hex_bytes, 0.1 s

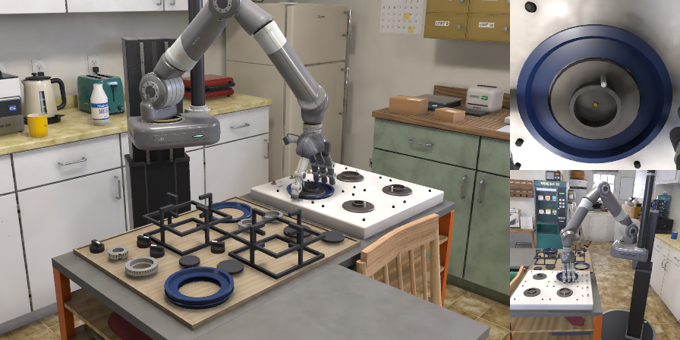R 180 581 1710, 0 100 0, 58 0 82, 152, tips 0 -97 174, 30 94 176, 0 94 176, -30 93 176. Base. Camera 645, 0 30 96, 100 0 0

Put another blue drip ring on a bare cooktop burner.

8287C177F7FA80D846000800800800800800800800800800800800800800800800
